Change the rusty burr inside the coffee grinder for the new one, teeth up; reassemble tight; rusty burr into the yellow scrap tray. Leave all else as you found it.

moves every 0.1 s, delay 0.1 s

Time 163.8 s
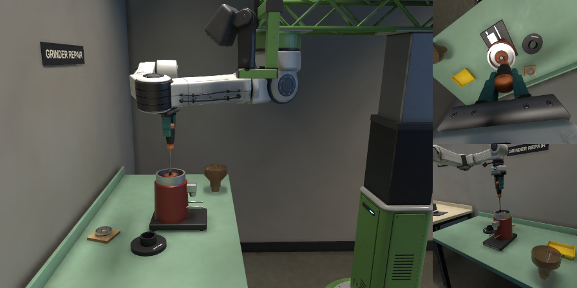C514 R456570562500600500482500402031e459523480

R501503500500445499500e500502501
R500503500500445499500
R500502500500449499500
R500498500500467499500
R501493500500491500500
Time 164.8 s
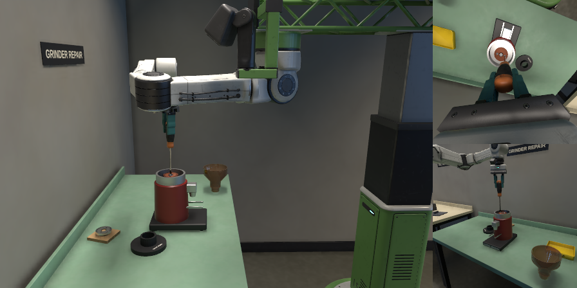C514 R456568562500600500539500408031e459522480

R501499500500554500500e500499500
R501499500500554500500
R500500500500554500500
R500500500500554500500e500500500
R500500500500554500500
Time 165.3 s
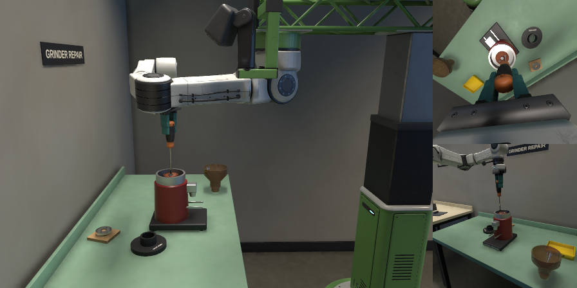C514 R456568561500600500443500418031e459523480

R500500499500554500500
R500500499500554500500e500499501
R500499500500554500500
R500499500500554500500
R500499500500554500500e500499500
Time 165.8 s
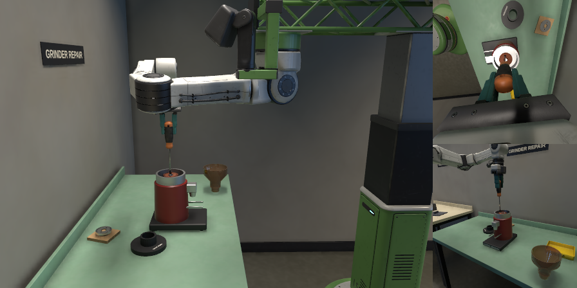C514 R456568561500600500400500503031e459523480

R500500500500554500500
R500500500500554500500
R500500500500554500500e500500499
R500499500500554500500
R500499500500554500500e500499500
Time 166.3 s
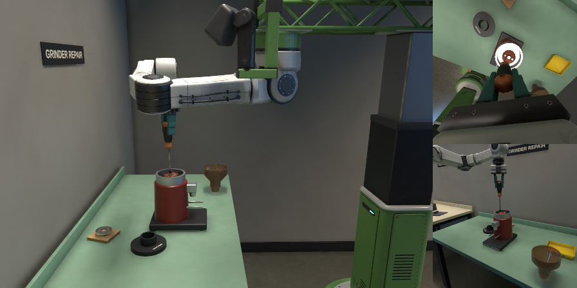C514 R456568561500600500440500580031e459524480

R500499501501554500500e500485498
R500500500501554500500e500484497
R500500500500554500500
R500500500500551500500e500499499
R500499500500532500500
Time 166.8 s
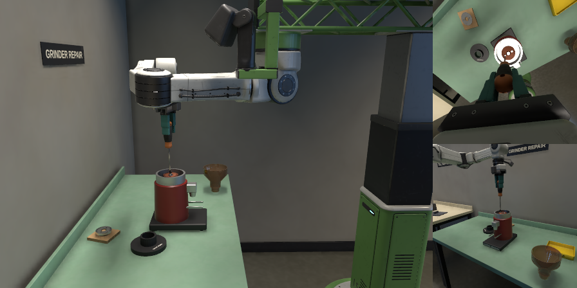C514 R456568561500600500545500589031e459520480

R500499500500512500500
hold
hold
R501504500
R501508500500496500500
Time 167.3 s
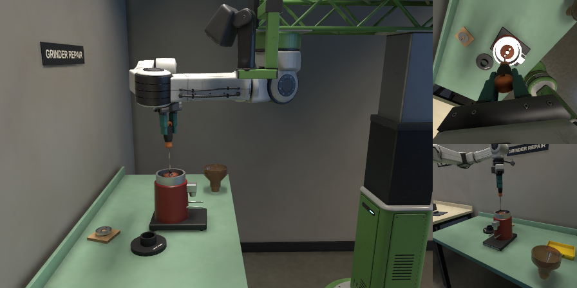C514 R456568562500600500569500573031e459519480

R500506499500478500500
R500502499500458500500e500500500
R500503500500448500500
R500503500500445500500
R500503500500445500500e500498501
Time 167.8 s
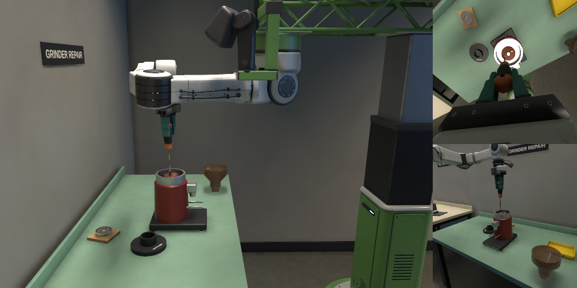C514 R456570561500600500524500597031e459521479

R500503499500445500500
R501503499500445500500
R501503500499445500500e499499500
R501503500499445500500
R501503500500445500500
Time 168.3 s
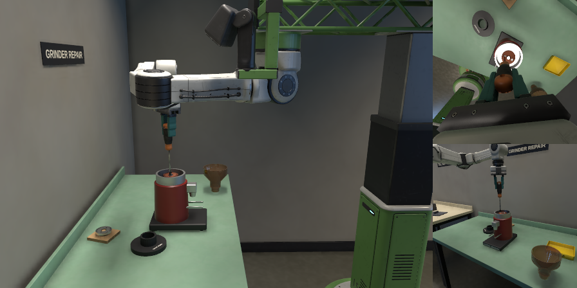C514 R456570561500600500431500572031e459520479

R500503500500445500500e499500500
R500503500500445499500
R500503500500445499500
R501503500500445500500e500500499
R501503500500445500500
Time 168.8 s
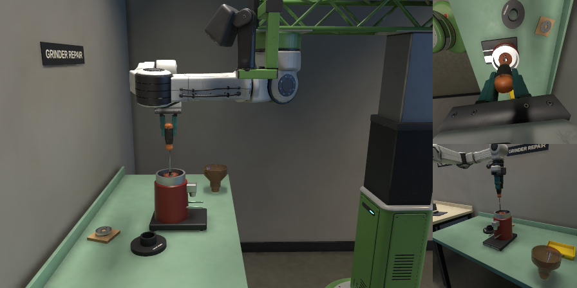C514 R456570561500600500400500491031e459520479

R500503500500446499500e499499501
R500503500500445499500
R501503500500445500500
R501503500500445500500
R500503500500445499500
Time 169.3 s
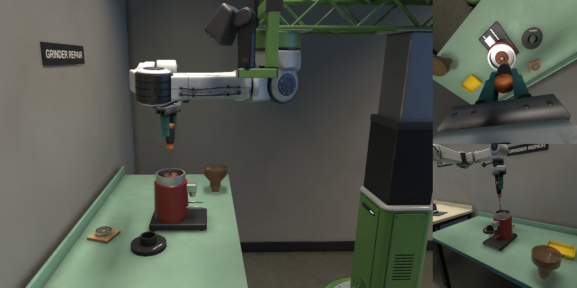C514 R456570561499600500463500407031e459519479

R500502501500445499500
R500502501500445499500
R500502500500445500500
R500502500500449500500
R500497500500468500500
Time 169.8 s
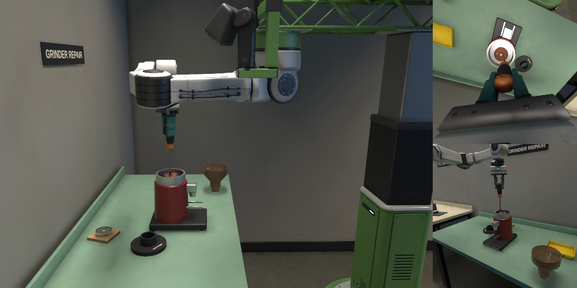C514 R456570562500600500559500419031e459521480

R500493500500491500500
R501493500500519500500
R501496500500542500500
R501499500500552500500
R501500500500554500500
